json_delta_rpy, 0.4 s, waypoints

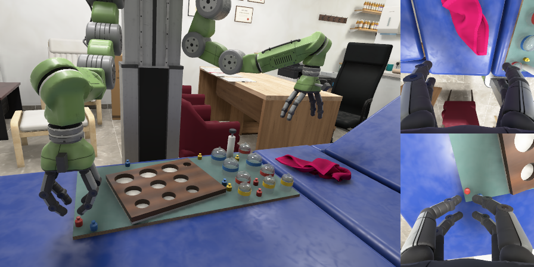R 584 -317 785, -1 0 -100, 20 98 0, 18, tips 18 -17 146, 18 17 147, -18 17 147, -18 -17 147. L 376 469 886, 0 0 -100, 0 -100 0, 126, tips 18 74 147, 18 -74 147, -18 -74 147, -18 74 147. Base. Camera 1113 -274 1134, -86 38 -34, 38 92 7

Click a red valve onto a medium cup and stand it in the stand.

{"right": {"position": {"x": -0.4, "y": 0.8, "z": -32.9}, "rotation": {"roll": 0.0, "pitch": -0.3, "yaw": 0.0}, "thumb": {"thumb_x": 0.0, "thumb_y": -0.3, "thumb_z": 0.7}, "index": {"index_x": 0.0, "index_y": 0.3, "index_z": 0.1}, "middle": {"middle_x": 0.0, "middle_y": 0.3, "middle_z": 0.1}}, "left": {"position": {"x": 0.0, "y": 0.1, "z": -0.3}}}
